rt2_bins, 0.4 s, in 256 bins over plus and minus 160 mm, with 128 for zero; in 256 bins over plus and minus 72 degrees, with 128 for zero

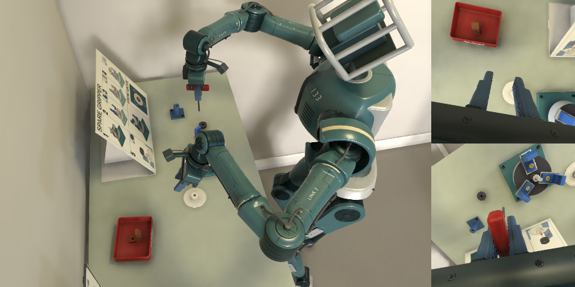R 486 -17 1110, 1 -1 -100, -12 99 -1, 15. L 478 301 1056, 45 7 -89, 17 -99 0, 32. Base. Camera 249 908 2006, 12 -63 -77, -98 -18 -1

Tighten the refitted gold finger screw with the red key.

0 80 177 130 129 128 188 255 128 128 128 128 128 128 182 128 128 128
